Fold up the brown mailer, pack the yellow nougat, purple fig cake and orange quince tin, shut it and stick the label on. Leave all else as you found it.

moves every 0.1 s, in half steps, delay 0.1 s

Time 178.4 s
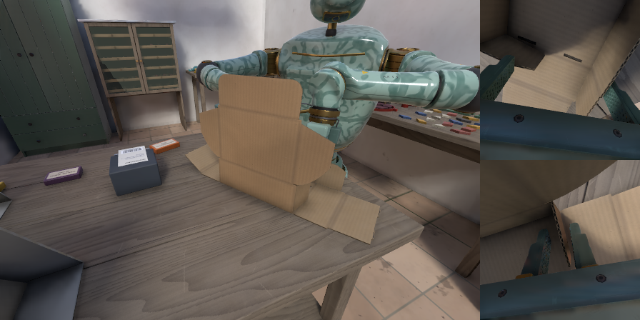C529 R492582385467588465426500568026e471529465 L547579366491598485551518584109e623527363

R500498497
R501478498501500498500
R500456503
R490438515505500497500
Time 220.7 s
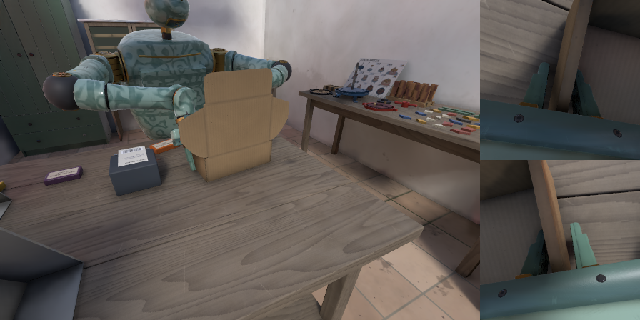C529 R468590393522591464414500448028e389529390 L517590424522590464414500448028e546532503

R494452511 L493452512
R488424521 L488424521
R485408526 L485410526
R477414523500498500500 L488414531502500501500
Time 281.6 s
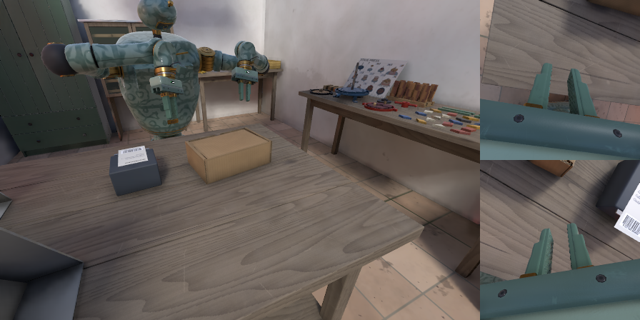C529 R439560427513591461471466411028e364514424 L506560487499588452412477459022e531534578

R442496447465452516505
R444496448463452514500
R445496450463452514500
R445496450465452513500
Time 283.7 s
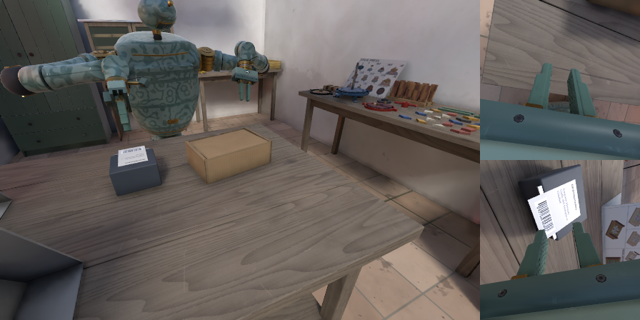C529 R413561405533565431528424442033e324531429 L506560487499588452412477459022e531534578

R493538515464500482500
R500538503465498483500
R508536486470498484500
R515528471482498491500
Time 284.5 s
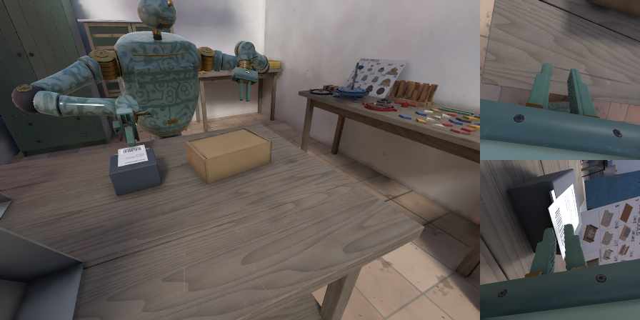C529 R416573400541534415514406470000e323542432 L506560487499588452412477459022e531534578

hold
hold
R499480502
R498456503
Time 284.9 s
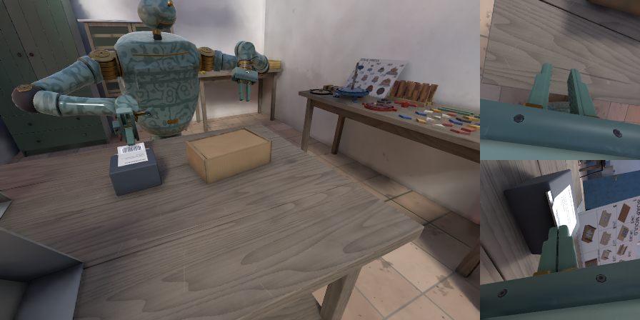C529 R416572400541533415514406470000e323543432 L506560487499588452412477459022e531534578

R497440508e495468493
R495438509
R495440509
R495440509
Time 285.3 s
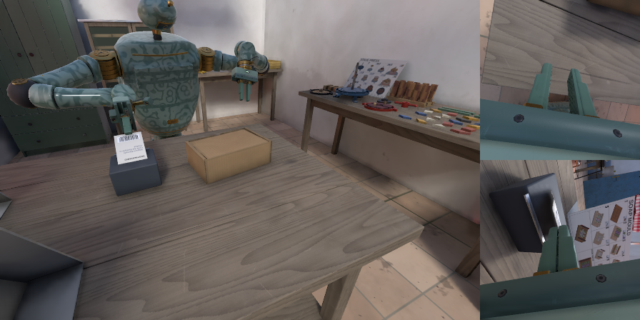C529 R415560401541534415515406469000e322536431 L506560487499588452412477459022e531534578

R495440509
R494444508
R495466506
R498486503
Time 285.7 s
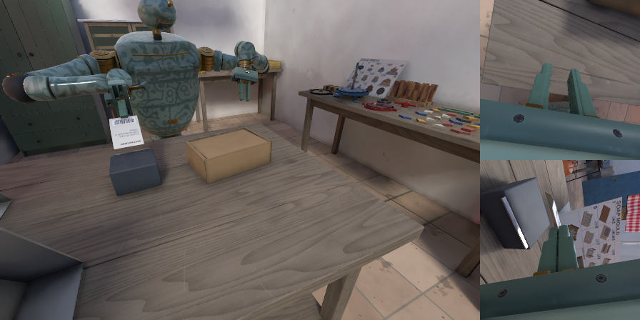C529 R414549403541534415515406469000e322532430 L506560487499588452412477459022e531534578

hold
hold
hold
R500500500 B503500500
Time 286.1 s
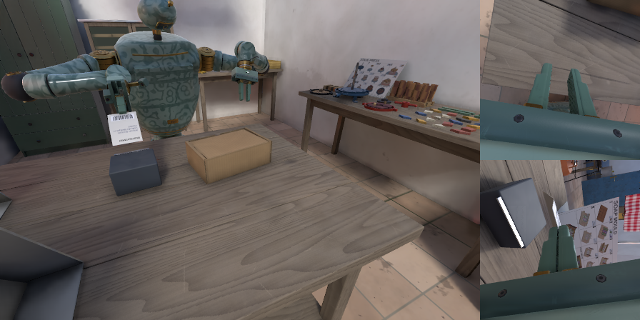C529 R414548403541534415515406469000e322532430 L506560487499588452412477459022e531534578

B507499500
B512498500
B517497500
B519497500
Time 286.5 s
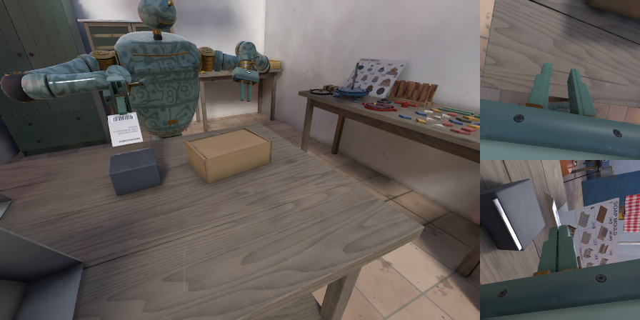C529 R416548400541534415515406469000e324532426 L508560484499588452412477459022e533534574

B520497500
B519497500
B517498500
B512498500
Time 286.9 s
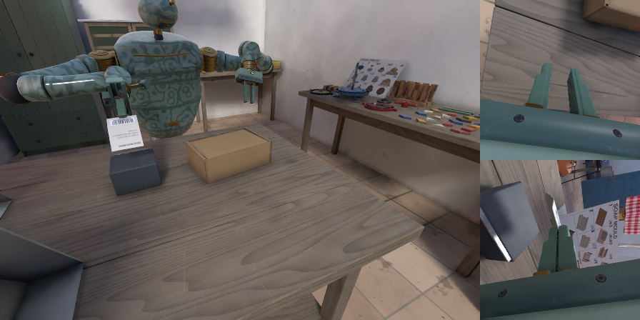C529 R419548392541534416515406469000e327532419 L511560476499588452412477459022e536534567

B507499500
hold
hold
hold
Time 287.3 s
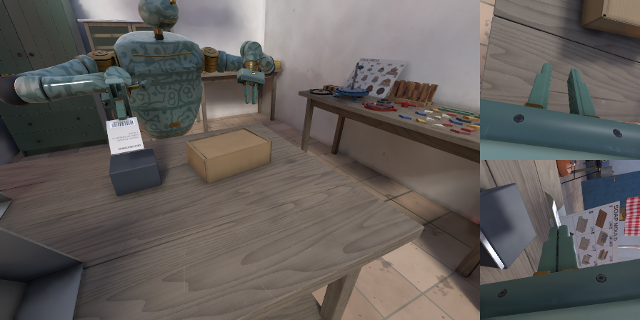C529 R420548390541534415515406469000e328532417 L512560474499588452412477459022e537534565

hold
R546502526498498499500 L493486454509522492509
R591504553497496498500 L486472408518542484531
R613508560494494498500e641540473 L484466384523550480500
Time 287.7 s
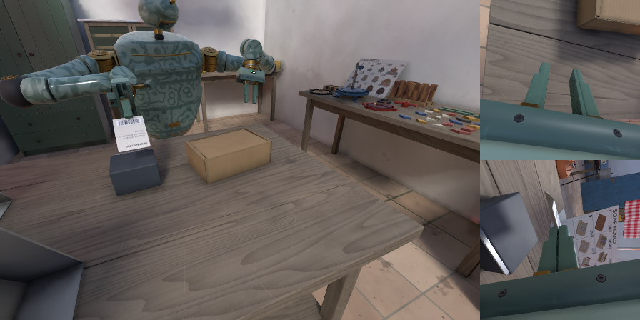C529 R430549395543533416514406470000e340536413 L511557465497591458406484472053e538534550

R612506562494494498500e639536487 L483464385522550479500
R608502567495494496500e636534502 L482460387518546481500
R611506566495494496500e631532514 L483464392515538484500
R609506562494494498500e623526525 L489478433507522491500
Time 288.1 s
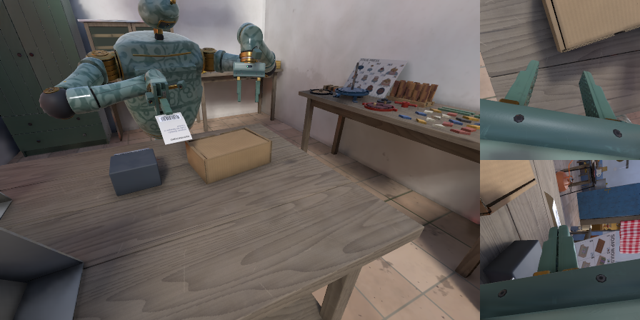C529 R454550408546529416514404474000e369544413 L508550441497596474400498503053e529526518

R609506565494494498500e618520534 L496490476501508496503
R609504568497494498500e613512540
R602504562497494498500e602504545
R560502537
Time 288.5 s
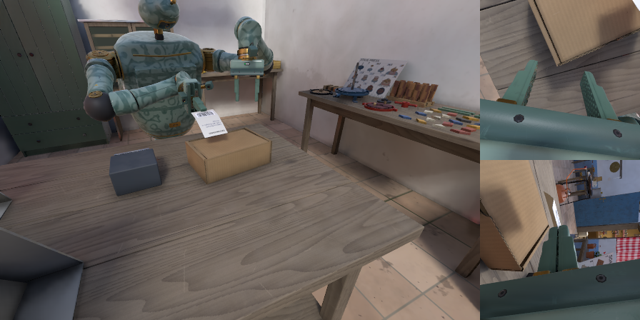C529 R477552421549526417513403478000e394547422 L507549438498597475400500507056e527525515

R520500513
hold
hold
R499500502
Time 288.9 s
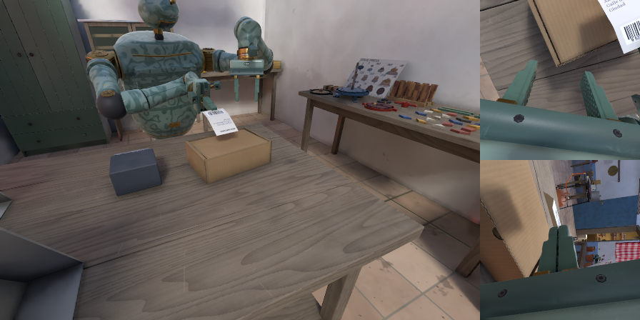C529 R480552423550526417513403478000e396547423 L507549437498597474400500507056e527525515

hold
L499498502
L500496503
hold
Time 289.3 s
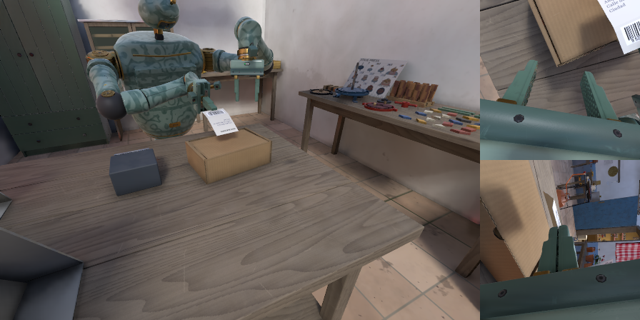C529 R480552423550526418513403478000e396547423 L507549438498597474400500507056e528525515

L499498502
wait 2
R509512479
R518526458 L495500493
R522530449 L483510454494502501500
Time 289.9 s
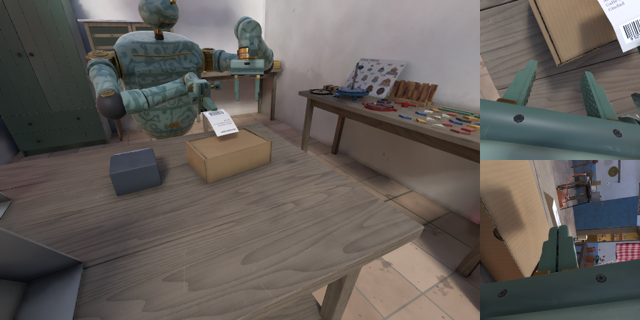C529 R480553421550526418513403478000e396546422 L507549438498597474400500507056e528525515

R521530453 L468520411490506500500
R512532471e497490495 L457526390489508501500
R502530491 L455526389487508500500
R496528505 L457526390484508500500
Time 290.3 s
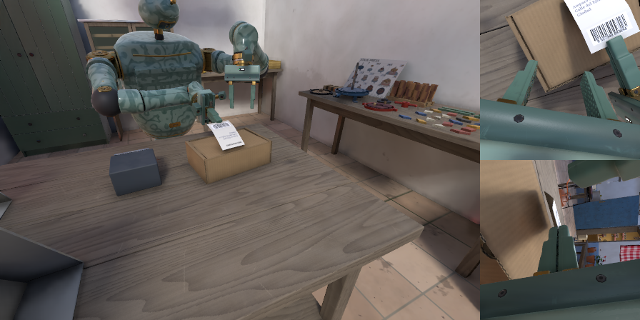C529 R484561412550526417513403478000e395543421 L501553419496595469401499511056e515529500

R494526511 L457532393484508500500
R494524511 L467556416484508500500
R494522511 L478578444486506499500
R497518508 L490568474490504500500
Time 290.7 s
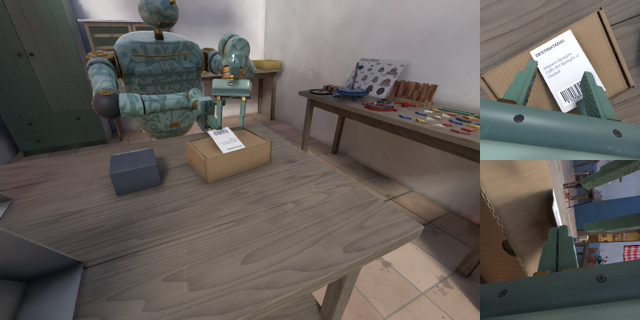C529 R483567413550526417513403478000e394547422 L493564400493592461401499517056e502535490

R496514505 L496544492
L500526500
R498502503 L500516500
hold
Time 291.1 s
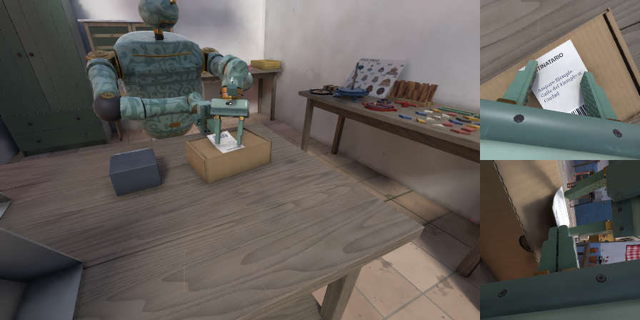C529 R483570414550526418513403478000e394548422 L492572397492591458402500518056e502539491

hold
hold
R499494502499500502520
hold
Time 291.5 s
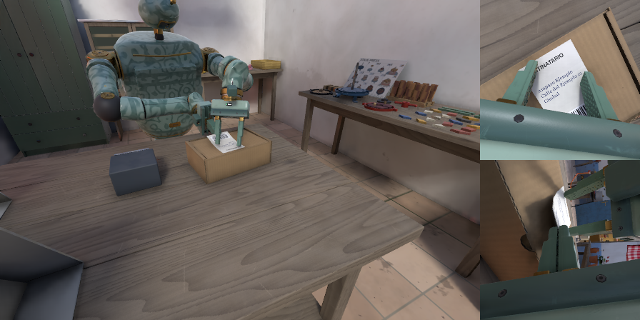C529 R483570414550526418514404477000e394548422 L492573397492591458402500518056e502539491

R494492511498500499500
R486496525
R473500545e497522508
R465504551502496501495
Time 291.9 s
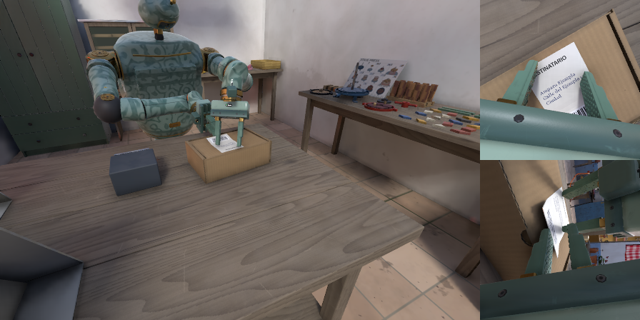C529 R480569419550526418514403478020e393551423 L492573397493591458402500518056e502539491

R467512533505478507500
R469518504509460512495
R469520488509450515500
R469520488510446516500
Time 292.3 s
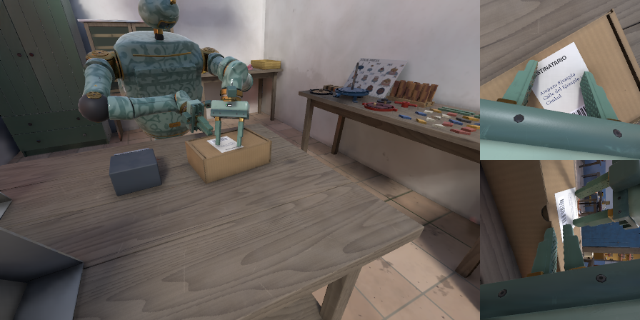C529 R473572422567533433525406478010e380542415 L492573397493591458402500518056e502539491

R469520491512446517500e400414465
R471520492512446517490e406422477
R482526491512446517500e423434488
R494528488512450514500e452448496
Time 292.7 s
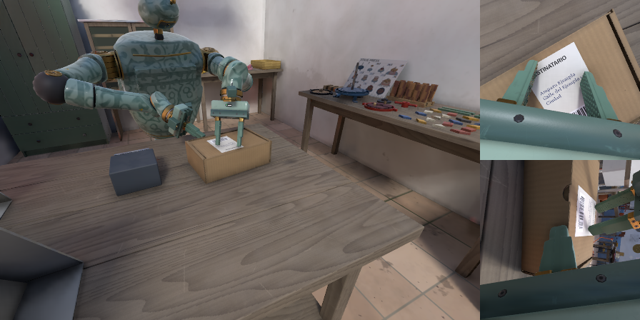C529 R468577421582546466543411485000e362527410 L492573397493591458402500518056e502539491

R500518490508468509500e477464497
R499508494503488505500e491484498
hold
hold
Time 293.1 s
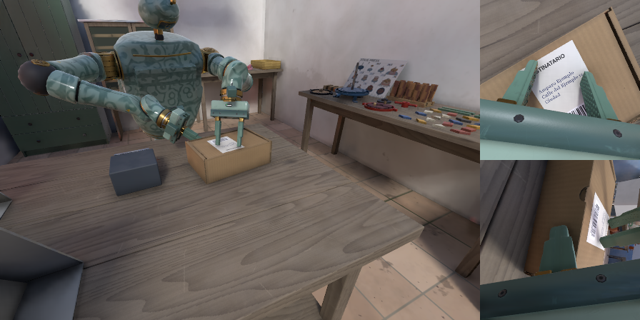C529 R468579420584550480549413489000e359523410 L492573397493591458402501518056e502539491

R501500498500500500500
hold
L499502502
L498502503
L490502515
L482502529
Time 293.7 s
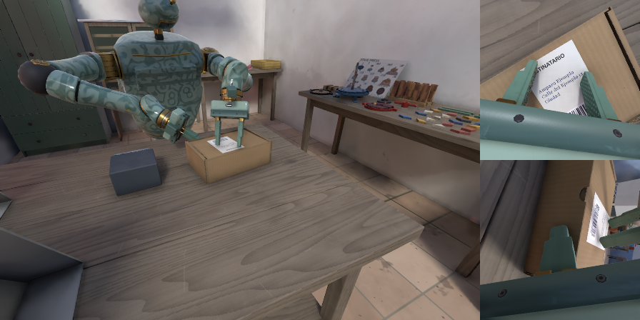C529 R468579420584550480549413489000e359523410 L492573397493591458402501518056e502539491

L477504536
L479504537
L479502537
L479502537
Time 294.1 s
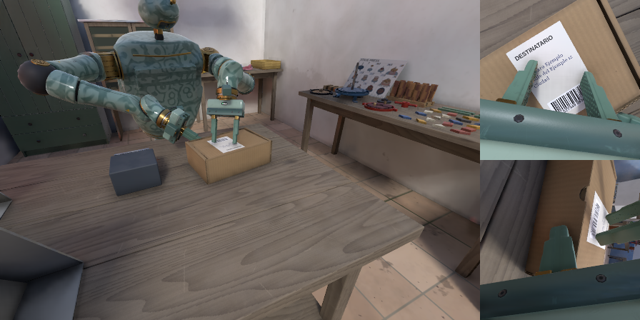C529 R468579419584550480549414488000e359523410 L488573405493590457402501518056e507544496

L477502536
L477502536
L477502536
L481502534
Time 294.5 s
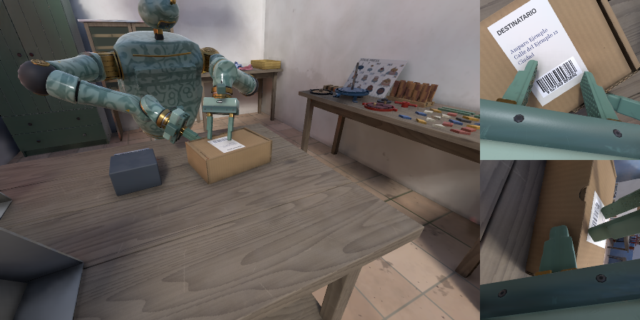C529 R468579419584550480549413488000e359523410 L483574412493590457402501518056e511546500

L487502523
hold
hold
hold
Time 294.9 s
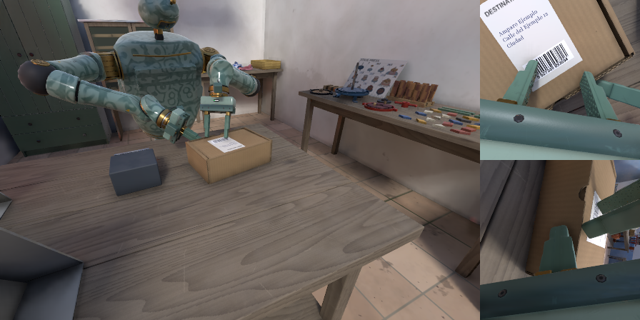C529 R468579420584550480549413489000e359523410 L481574415493590458402500517055e512547502

R476466502500500500510 L505464504
R450432502500500500540 L513428510501502498511
R441412494 L531414522
R445412482500500500540 L549428531500500500513
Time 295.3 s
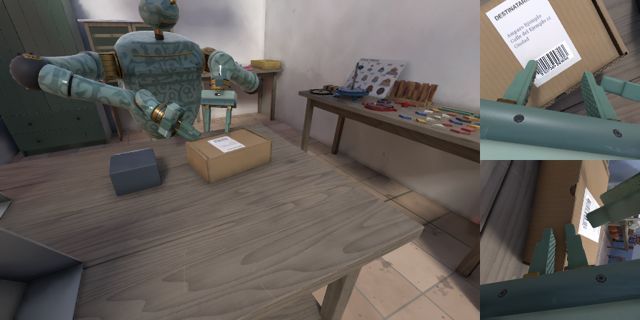C529 R463572419584550480549413489031e353518410 L482567416493590458402500518064e514542501

R450412473502500501537 L563438537
R453418473e439422533 L560448537e524480518
R468444485 L539466525e520482520
L514488511
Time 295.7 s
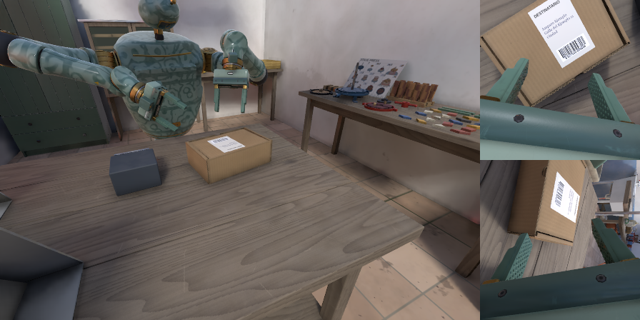C529 R451552414584550480548413488077e337500416 L495552424493590458402500518077e522534508

hold
R500500500
hold
hold
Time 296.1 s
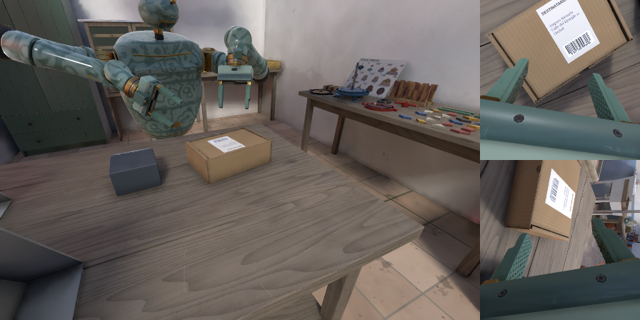C529 R451551414584550480549414488077e337500417 L496551425493590458402500518077e522534509

hold
hold
hold
hold
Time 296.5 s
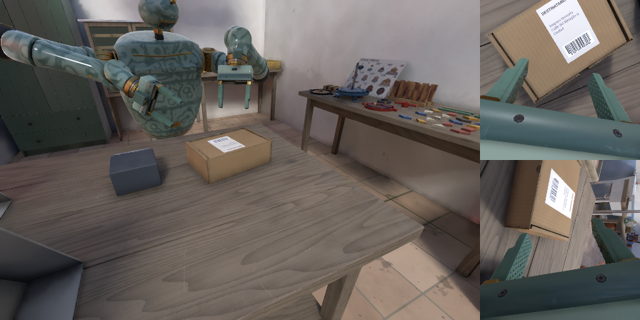C529 R451551414584550480549414488077e337500417 L496551425493590458402500518077e522534509

hold
hold
hold
hold
